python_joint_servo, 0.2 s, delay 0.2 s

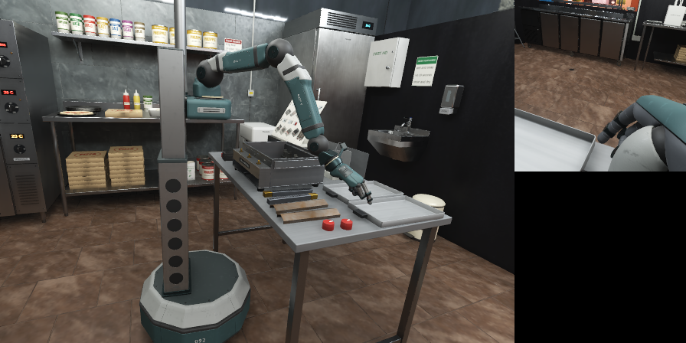R joints 48 71 84 -24 49, 548 -483 862, 56 6 -83, 10 -100 0, 42, tips 15 8 125, 15 86 126, 6 44 75. Torso joints 774. Base. Camera -50 -1265 1205, 25 92 -29, 97 -25 6
arm.servo_j([0.831, 1.244, 1.460, -0.411, 0.848])
arm.gripper.move(0.042)
arm.move_thumb(0.015, 0.008, 0.125)
arm.move_index(0.015, 0.086, 0.126)
arm.move_middle(0.006, 0.044, 0.075)
torso.move(0.774)
base.move(0.000, 0.000, 0.000)

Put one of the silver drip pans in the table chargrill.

arm.servo_j([0.828, 1.267, 1.445, -0.420, 0.849])
